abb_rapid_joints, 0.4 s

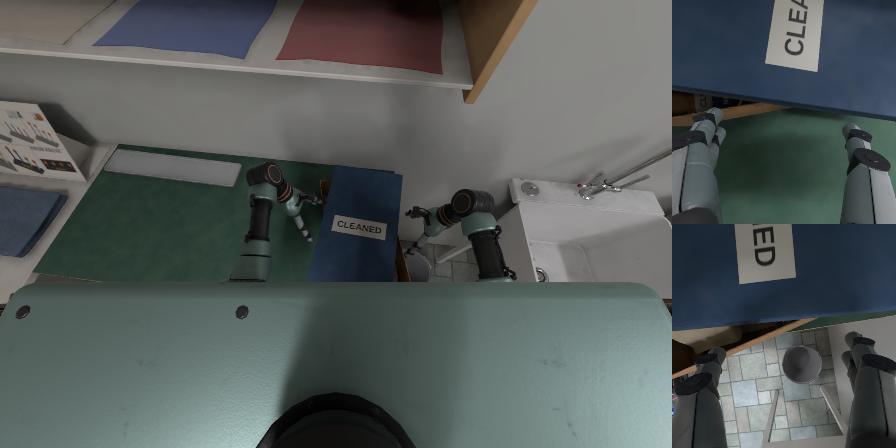R joints -7 21 105 42 -92 21, 389 -247 121, 4 36 -93, 97 -23 -5, 126, tips 0 -75 145, 12 74 147, -12 74 147. L joints 9 -8 88 21 -102 -1, 442 79 122, -11 -46 -88, -99 11 6, 126, tips 0 75 146, 12 -74 147, -12 -74 146. Torso joints 901. Base. Head 0 66. Camera 112 -1 819, 41 0 -91, 0 -100 0
T_ROB_R: MoveAbsJ [-7.1,20.7,105.3,41.7,-92.5,20.8], vmax, fine, tool0;
T_ROB_R: g_MoveTo 126.1;
T_ROB_R: Set_thumb [0.0,-74.7,145.5];
T_ROB_R: Set_index [11.5,74.4,146.8];
T_ROB_R: Set_middle [-11.5,73.8,146.5];
T_ROB_L: MoveAbsJ [9.0,-7.8,87.8,20.7,-102.1,-0.5], vmax, fine, tool0;
T_ROB_L: g_MoveTo 126.1;
T_ROB_L: Set_thumb [0.0,75.2,145.7];
T_ROB_L: Set_index [11.5,-74.2,146.5];
T_ROB_L: Set_middle [-11.5,-74.4,146.4];
Set_torso [900.6];
Set_base [0.0,0.0,0.0];
Set_head [0.0,65.8];

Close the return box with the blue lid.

T_ROB_R: MoveAbsJ [-9.5,20.3,107.6,40.2,-90.9,22.5], vmax, fine, tool0;
T_ROB_R: Set_thumb [0.0,-74.5,145.9];
T_ROB_R: Set_index [11.5,74.3,146.9];
T_ROB_R: Set_middle [-11.5,73.9,146.4];
T_ROB_L: MoveAbsJ [8.1,-7.8,88.3,21.0,-100.6,-1.4], vmax, fine, tool0;
T_ROB_L: Set_thumb [0.0,75.0,145.6];
T_ROB_L: Set_index [11.5,-73.6,146.3];
T_ROB_L: Set_middle [-11.5,-73.8,146.4];
